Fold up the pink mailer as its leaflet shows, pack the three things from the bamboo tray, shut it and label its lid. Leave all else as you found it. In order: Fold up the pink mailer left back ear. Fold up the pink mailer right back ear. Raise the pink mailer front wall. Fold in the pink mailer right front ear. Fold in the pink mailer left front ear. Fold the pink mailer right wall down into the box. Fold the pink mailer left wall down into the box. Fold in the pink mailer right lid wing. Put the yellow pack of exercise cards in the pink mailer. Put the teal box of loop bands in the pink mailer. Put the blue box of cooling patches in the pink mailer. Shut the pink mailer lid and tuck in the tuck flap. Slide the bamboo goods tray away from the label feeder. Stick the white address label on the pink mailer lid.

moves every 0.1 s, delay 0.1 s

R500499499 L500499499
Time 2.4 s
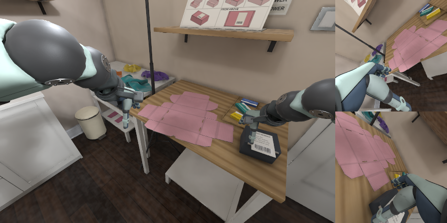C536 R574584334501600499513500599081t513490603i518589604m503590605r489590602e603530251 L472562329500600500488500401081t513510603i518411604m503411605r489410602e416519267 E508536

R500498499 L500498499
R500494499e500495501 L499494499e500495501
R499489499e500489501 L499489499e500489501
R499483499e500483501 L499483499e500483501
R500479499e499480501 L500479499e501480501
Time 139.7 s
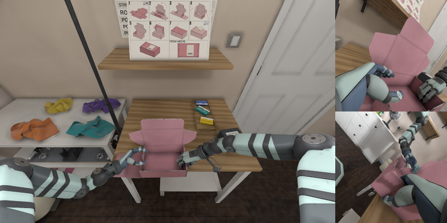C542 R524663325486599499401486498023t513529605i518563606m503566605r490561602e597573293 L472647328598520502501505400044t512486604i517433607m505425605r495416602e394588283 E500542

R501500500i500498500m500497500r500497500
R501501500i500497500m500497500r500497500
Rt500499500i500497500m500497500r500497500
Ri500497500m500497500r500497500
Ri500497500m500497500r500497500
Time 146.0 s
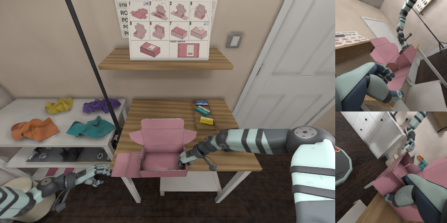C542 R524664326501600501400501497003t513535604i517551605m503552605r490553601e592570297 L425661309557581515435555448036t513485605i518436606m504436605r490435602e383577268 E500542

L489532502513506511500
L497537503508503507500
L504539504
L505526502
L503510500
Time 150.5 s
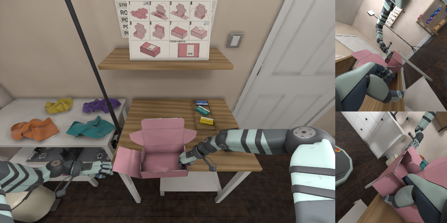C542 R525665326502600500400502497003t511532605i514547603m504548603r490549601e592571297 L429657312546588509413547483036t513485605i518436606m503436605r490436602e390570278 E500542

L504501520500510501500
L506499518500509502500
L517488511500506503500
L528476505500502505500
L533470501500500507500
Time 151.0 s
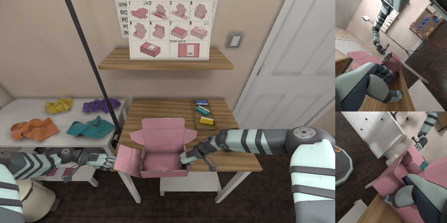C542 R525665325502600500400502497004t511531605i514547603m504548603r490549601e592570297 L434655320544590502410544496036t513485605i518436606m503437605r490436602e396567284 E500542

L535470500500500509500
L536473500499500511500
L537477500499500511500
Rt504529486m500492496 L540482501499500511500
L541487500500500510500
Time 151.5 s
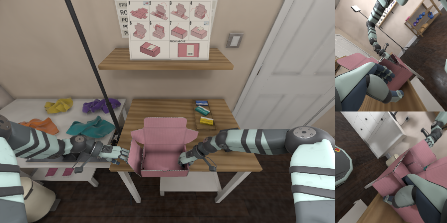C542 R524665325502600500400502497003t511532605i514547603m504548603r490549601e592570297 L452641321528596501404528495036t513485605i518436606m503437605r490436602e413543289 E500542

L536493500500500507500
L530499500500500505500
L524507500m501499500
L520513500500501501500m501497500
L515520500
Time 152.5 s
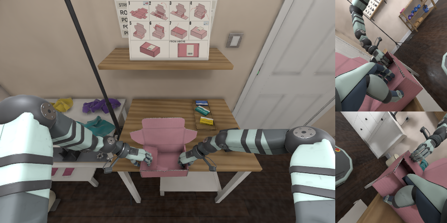C542 R524665325502600500400502497003t511531605i514547603m503548603r490549601e591570297 L471652321518598500402518495037t513485605i518436605m503436604r490436602e427548297 E500542

Li500501500
Rt504528486i502483492r500499500 L499501499m500501501
Lt500499500m500500501
Ri501484492 L499504500500500503500t500495500i500504500r500504500
Ri498487494r500498500 L499509501500501506500i500505500r500505500
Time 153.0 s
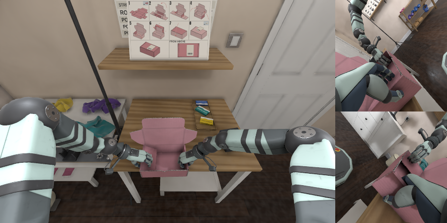C542 R524665326502600500400502497003t512531605i519547604m503548603r490549602e591570297 L471653321518598501402518495037t513485605i518436605m503435605r490436602e427549298 E500542

L500512502500501508500t500495500i500499500
L500514502500501509500t500497499i500501500m500502499r500503500
Rt503528487i499485493r500497499 L500514502499501509500t500493499i500504500m500503499r500501500
L500513502499501509500i500506499m500503499
L500510502500501507500t500493498
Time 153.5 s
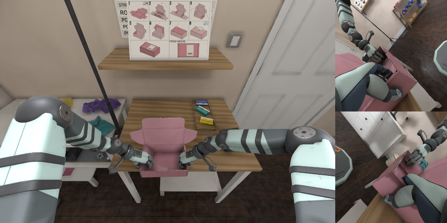C542 R524665326502600500400502497003t511532605i516547604m503548603r489549602e591570297 L471658323506600500400506497031t513481604i518438605m503436605r490440602e434550300 E500542

Ri502483492r501497499 L500505501500500505500t500492498i500505499m500503499r500501500
L499502500500500504500t500490498
L499501500500500503500t500490498i500504500r500501500
Ri500485493 L499501500500500503500t500490498i499505499m500502500r500501500
L499501499500500503500t500489497i499506499m500502500r500501500
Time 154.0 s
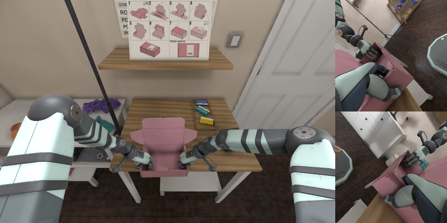C542 R524665326502600500400502497004t511531605i517547603m503548603r490548602e591570297 L471661323496600500400496498024t513477604i518442605m503440604r490441602e439549301 E500542

L498502499500500503500t500488497i499507499m500503500r500501500
L498502500500500503500t501487497i500508499r500502500
Ri501484492m501492495 L497502500500500503500t501486496i500509498m500503499
L497502500500500503500t501485496i500510498m500504499
L496503500500499500500t501484495i500511497r500503499
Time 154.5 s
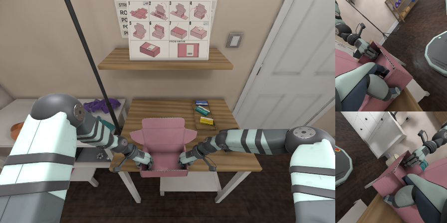C542 R524665326501600500400501497003t511531605i516547603m503548603r490548602e591571297 L470661323492600500400492498022t513476604i518442605m503441604r490442602e441548301 E500542

L496502500500499496500
L495502500500500493500t501482494i499512497m500504499
L496502500500500491500t501481494i499512497m500505499
L496501500500500491500t501480493i499513496
L497501500500500491500t502480493i500514496m500506498
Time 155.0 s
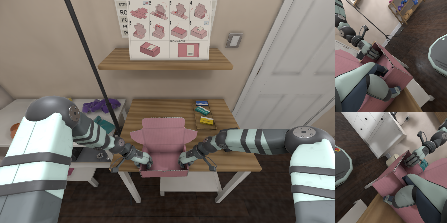C542 R524665326502600500400502497003t511531605i516547603m504548602r490548602e591571297 L470661323502600500400502498020t513475603i517443605m503442604r490443602e434551301 E500542

L497501500500500491500t502479493i500515496m501507498r500503499
L497501500500499490500t502479492i500516495m501508497
L498500499501500490500t502478491i499517494r500504499
L498500499501500491500
L500500500500500493500t502479491
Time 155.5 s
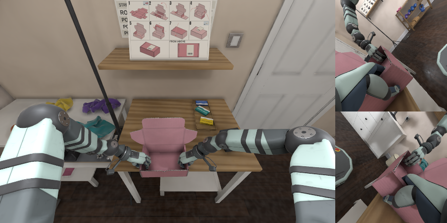C542 R524665326502600500400502497003t511531605i516547603m504548602r490548602e591570297 L469661323516599500401516498014t513472603i518445605m504444604r489444601e427556301 E500542

Lt502479491i499515495m500506498r501503500
Lt502480492r501503500
Lt502480492m500505499r500502500
L503499499t503480492i500512496m500505499r500502500
Li500512495
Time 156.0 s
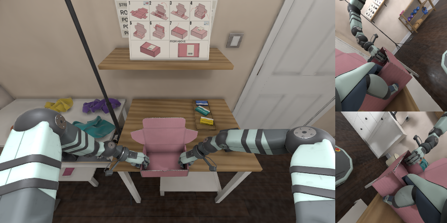C542 R525665326502600500400502498004t511531605i516547603m504547602r490548602e592570297 L469662323522598500402522497005t513467602i517451604m504449603r490448601e424559300 E500542

Lt503480491r500502500
L503500499500500500500
Rt504528487r500497499 L503502499500500503500r500502499
L503504499500501506500r500502499
L503506499500501508500
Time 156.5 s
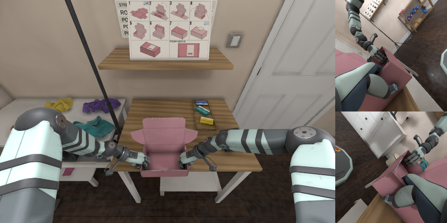C542 R525665326502600500400502498004t511531605i516547603m504547602r490548602e592570297 L469662323519598500402519497004t513467602i517451604m504450603r490449601e425558301 E500542

L503508499500501509500
L503509499499500509500
L503509499499500508500t503478489i500511496m500503499r500501500
L503508498499500508500
L502508498500500509500
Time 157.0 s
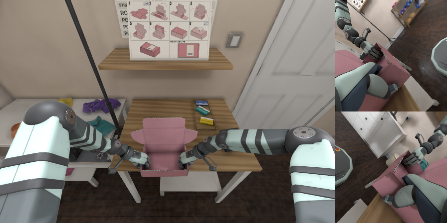C542 R525665326502600500400502498004t511531605i516547603m504547602r489548602e592571297 L469663324503600500400503498004t513467602i517451604m504450603r490450601e434553302 E500542

L503509498500500509500
L503509498499500507500
L502507498499500504500
hold
hold
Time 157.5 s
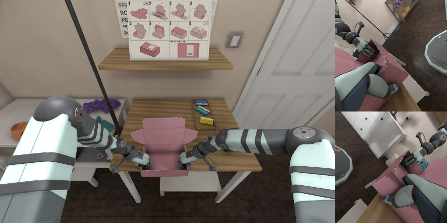C542 R525665326502600500400502498004t511531605i516547603m504547602r489548602e591571297 L469664324493600500400493498004t513467602i518451604m504450603r490450601e439551302 E500542

L501507498500500502500
L501509498500500503500
L502510498499500503500
L502510498499500503500
L501510498499500503500
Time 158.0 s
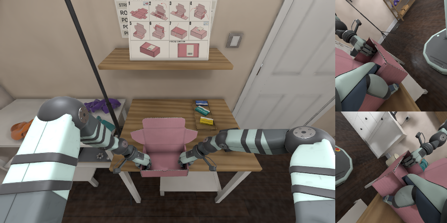C542 R525665326502600500400502498004t511531605i516547603m504547602r489548602e591571297 L469665324490599500401490498004t513468602i518451604m504451603r490450601e441551302 E500542

L501510498500500503500
hold
Rt504527488i500484492m500493497r501496498 L500509498499500502500
hold
hold
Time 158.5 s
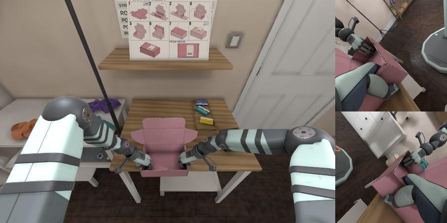C542 R525665326502600501400502498004t512531605i519546603m503547602r490547601e591571297 L469666324486599500401486498004t513469603i518453603m504451602r490450601e444551303 E500542

R500499498i497487493r500497499 L500503498
R502496500 L501497500
R509496511 L507497508500501500500
R517497523i501483491 L513498517t503476489i499513495m500505499r500502500
R522499528500501500500t505527488i502482491 L516498521i499515494m500506498
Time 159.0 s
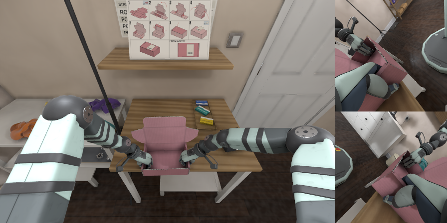C542 R528664330502600500400502497004t511531605i515547603m503548603r490548602e591570296 L472665327487599500401487499004t513467602i517450604m504450604r490450601e445551302 E500542

R523499530 L516499523
R524500530i498485493r501495498 L514500523
R523500528 L513500523500500501500i500517493m500507497r500504499
R516500518t503526488i496487493m500491495 L512501523
Ri493490495 L510501522
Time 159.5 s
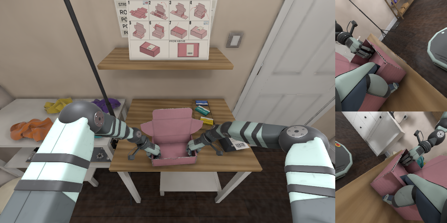C542 R537663343501600500400501498003t513531605i524546604m503548603r490549602e589571297 L481664338487599500401487500004t513466603i516449605m503449604r489450602e449555303 E500542

Ri494488494 L506500513
R500499498i497485492m501493496
hold
hold
R499501499t502521492i497488495m501495498r500497499 L500501500t502481491i501511495m501504498r501502499
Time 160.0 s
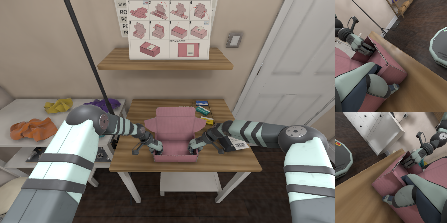C542 R539664344502600500400502498004t513531605i521547603m502548603r490548602e589571298 L483665342486599499401486499004t512468603i516452604m503451604r489451602e450559304 E500542

R499503499t500507498i498496499m500498499r500499500 L500503500t501493498i501504499m500502500r500501500
Rt499500500i500501500m500501500r500501500 Lt500501500i500499500m500499500r500499500
Rt500500499 L499501499
R499500499500501500500t500500499i501501500m500501500r500502500 Li499499500m500498500r500498500
R499496499i500501500m500502500r500502500 L499497499t500500499i499499500
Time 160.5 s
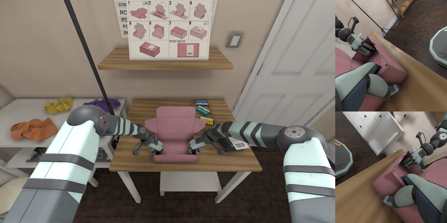C542 R538664344502600500400502498008t512528605i520548604m502549603r490548602e588572298 L483665343486599500401486499008t512470604i516450604m503450604r489450602e450560304 E500542

R500481499t500498500i500503500m499503500r500504500 L499482499t500502499i499496500m500497500r500497500
R500464499t500493500i500509501m500508501r500507500e507481494 L499465499500501500500t500509500i500491500m500493500r500493500
R500455498t501488499i499513501m500512502r500509500 L499455498t501514501i501487501m500489501r500491500
R501457498t501488499i499514501m501513502r500511500 L498457498500500499500i502489501m500489501r500490500
R511471503500500503500i498509500 L491470502500500492500i502494501m500494501r500493500
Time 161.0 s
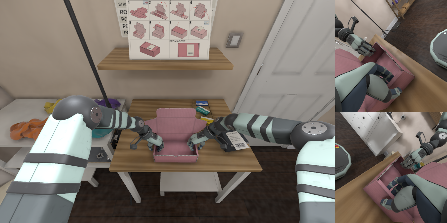C542 R538650344502600500400502499026t513520605i520559605m502559604r490557602e591565295 L483651343486599500401486500027t512480604i516439605m503441604r489442602e450550301 E500542

R520488508500500505500t500497500i498504500r500505500 L483485507500500486500i501499500
R516503508500500504500i498500500m501501500 L483500508500500487500t500501500i501500500
R506510503i499498500m500499500 L490508504500500492500
R501513499m500499500 L496512500
R501512498 L499513498
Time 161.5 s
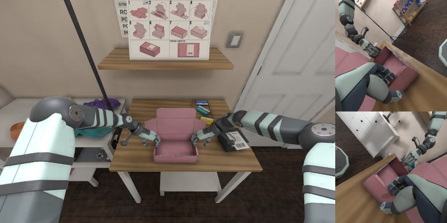C542 R544648347496600500400496499036t513515604i518564605m503564604r490564602e595564293 L478647345504600501400504500035t513485604i518436605m503437604r489436602e438552301 E500542

R502512498 L499513498m500499501
Ri500500501m500500502 L498512499
Lm501497503
Rm501501503 Lm500496504
Rt500499500i500502501m501503503r500502500 Lt500502500i500499500m500494505r500498500
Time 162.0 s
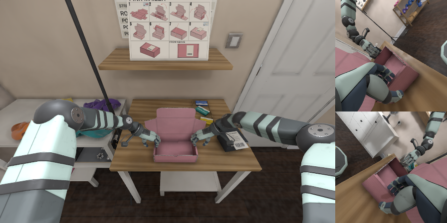C542 R544648349494600501400494499035t513515604i518563605m503563604r490564602e594565295 L479649347505600502400505500035t513485604i518436605m504439602r489436602e437554303 E500542

R502504499t500495500i500506500m501507503r500505500 L497502499t500505500i500495500m500489505r500495500
R502494498t500492500i500511500m500512503r500508500 L498492499t500508500i500490500m500484505r500492500
R504487500496506502500t500489500i500515499m500517502r500510500 L509487498t500510500i500489500m500480503r500490500
R507484503493515509500t500489500i500512500m500518500r500511500 L524485496499499502500t500511500i500490500m500484499r500489500
R512485503491520513500i500506500m500507499 L535488495500499502500t500512500i500490500r500488500e518493499
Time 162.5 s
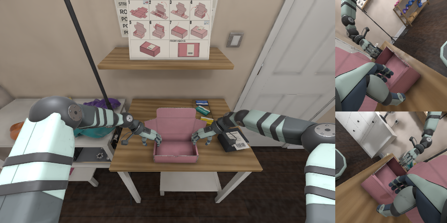C542 R545644347492600497400492505057t513506605i518576605m504577607r490573602e596563292 L481645345504600500400504499057t513494604i518426605m503421607r489427602e438550300 E500542

R514487503490521515500i500501500m500500499 L541494495500499502500t500512500i500490500m500494498r500489500
R514488505490521515500 L542498497t500512499i500490499m500494499r500491500
R514490506490521515500m500498499 L541500498500499501500
R513491505490521515500 L538504498500499501500i500497499m500497500r500495500
R514491504490522515500m500499500 L535510497501499501500
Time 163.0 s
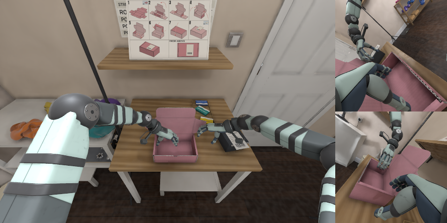C542 R551638350463592488415472545066t513500604i518579605m504579605r490579602e606571284 L501643344501600500400501498081t513510603i518411604m503411605r489413602e449548300 E500542

R515491502490522515500 L524522497
R515492502491521515500 L510533498
R515493502491521514500 L500540499500500500500
R515494502490521515500 L498542500
R515494502490521515500 L498535499
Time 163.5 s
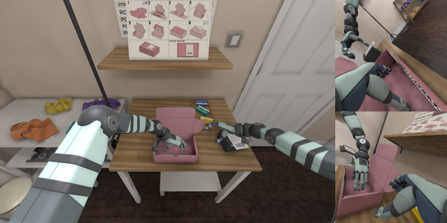C542 R559634353434575494452465581066t513500604i518579605m504578605r490579602e617580271 L509660344500600499400500497081t513511603i518413605m503410605r489410602e457563304 E500542

R515496501490521515500e509515482 L499525498
R514496501491521515500 L499513499
R513498502491521515500 L498507498
R511498510490521515500
R509497520490521515500
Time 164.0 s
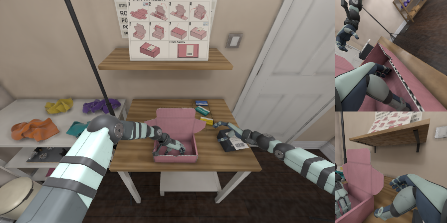C542 R566632356417555511495474596066t513500604i518579605m504578605r490579602e621586263 L510666345502600501400502497081t513511603i518413605m504411604r489410602e457569306 E500542

R505498531490521515500 Lm499499501
R500499540490521515500 L498506498
R496501544490521515500 Lt500499500
R495501544491521514500 Lm499498502
R496501531493516510500
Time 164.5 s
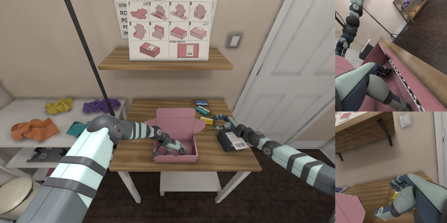C542 R567631377414536535536496593066t513500604i518579605m504578605r490579602e615591272 L510666345502600501400502497081t513511603i518413605m504411604r489410602e457569306 E500542

R498500514
R500500503499502501500 Lm498498501
Lm498498501
Lm498497501
hold
Lt500499500
